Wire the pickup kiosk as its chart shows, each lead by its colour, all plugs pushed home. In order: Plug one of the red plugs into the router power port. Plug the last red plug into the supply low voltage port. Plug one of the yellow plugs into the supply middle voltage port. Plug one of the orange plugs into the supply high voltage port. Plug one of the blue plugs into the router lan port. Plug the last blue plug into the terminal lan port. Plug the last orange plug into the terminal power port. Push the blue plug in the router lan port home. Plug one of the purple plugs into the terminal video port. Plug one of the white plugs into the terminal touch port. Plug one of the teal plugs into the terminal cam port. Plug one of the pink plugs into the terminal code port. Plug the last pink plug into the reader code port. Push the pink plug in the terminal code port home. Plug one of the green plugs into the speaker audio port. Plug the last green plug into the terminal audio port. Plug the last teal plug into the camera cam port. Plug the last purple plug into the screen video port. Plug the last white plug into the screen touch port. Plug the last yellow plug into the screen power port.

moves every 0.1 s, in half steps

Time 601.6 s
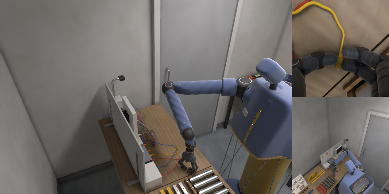C534 R572850507498599490583496445005t500484658i515512659m485512660e544728613

Rt500515492i500491495m500486493
Rt500516491i500489494m500486492
hold
Ri500489495
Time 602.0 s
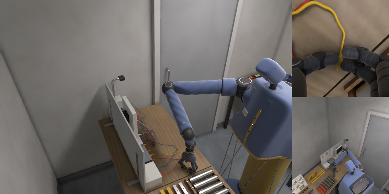C534 R572850508498599490584496445002t500486657i515511658m485511659e544728613

Rm500486493
hold
R503502500
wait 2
R501482501
R500458503
R499424504500504500500t500516490i500488494m500485492e499444516
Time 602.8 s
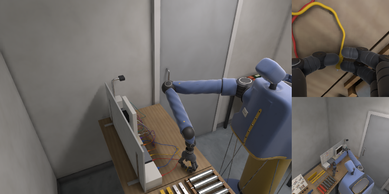C534 R572846508498599490584496445002t500486658i515511659m485510660e544725614

R497398506501506501500
R493384510500506503500
R487388518500508503500
R468406538503510503500e515428555
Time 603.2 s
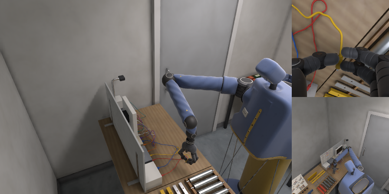C534 R570827510496599489581497442002t500486658i515511659m485510660e545709619

R451426559503512503500e524432574
R439452575503512503500e532428586
R434472583503512503500e536448590
R431482584502512504500e539470590
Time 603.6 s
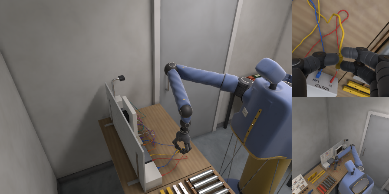C534 R557813526493599491575500434002t500486658i515510659m485510660e551695636

R433488585502514504500
R431486584502514504500
R430486585502512504500
R430488585503512506500e540498572
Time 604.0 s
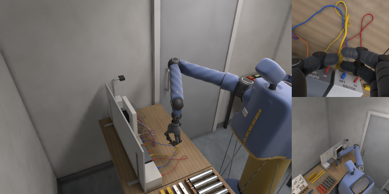C534 R543811543490599492569501428002t500486658i515510659m485510660e560694654

R431488586503514506500e539496563
R431486584503514506500e538500559
R430486585503512506500e538504556
R430486585504512504500e535504551
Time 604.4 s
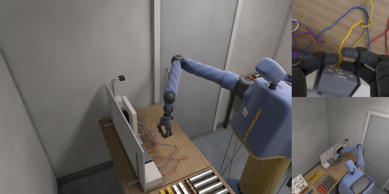C534 R526809564486599495561505421002t500486658i515510659m485510660e568693667

R430488585503512503500e535504548
R428488584502512504500e531504540
R425488578503510506500e524502530
R413492559503508506500e505508507
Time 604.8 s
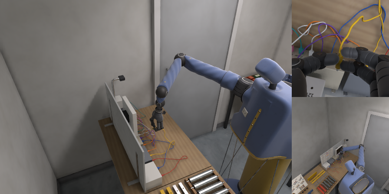C534 R512807581484599497555506417002t500486658i515510659m485510660e575693676

R402500535503508503500e485506484
R401508504503506503500e466506458
R409510481e460508449
R435510476e464508453
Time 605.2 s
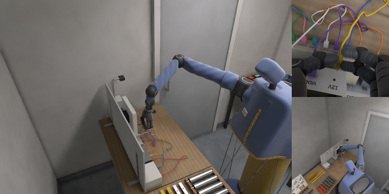C534 R489809587484599499551508414002t500486658i515510659m485510660e569694669

R462506482
R487500488
hold
hold
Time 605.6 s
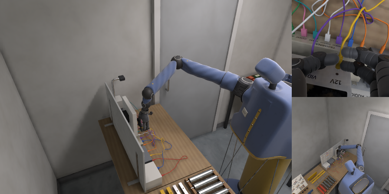C534 R484810585483599500551509414002t500486658i515510659m485510660e566694665

hold
hold
hold
R500496497
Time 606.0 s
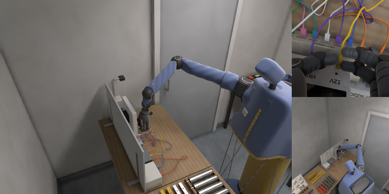C534 R484810584483598500551509414002t500486658i515510659m485510660e566694665

R496498496499502499500
R493498493
R493500490500502497500
R493500490500502497500
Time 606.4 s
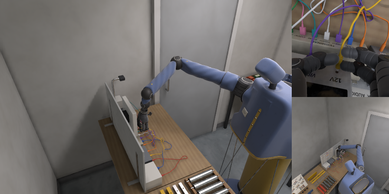C534 R482810583484599499550507414002t500486658i515510659m485510660e565695663

R493500493
R493498496
R493498496
R491496495
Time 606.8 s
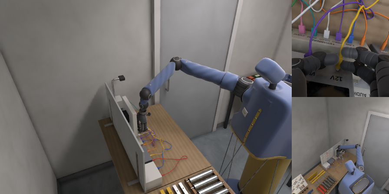C534 R480811583485599499550507413002t500486658i515510659m485510660e564695661

R491494492
R491494492
R488494492
R487494491
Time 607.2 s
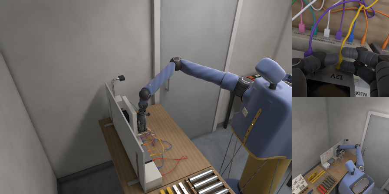C534 R479811582485599499550507413002t500486658i515510659m485511660e563695660

R484494491
R483494489
hold
hold
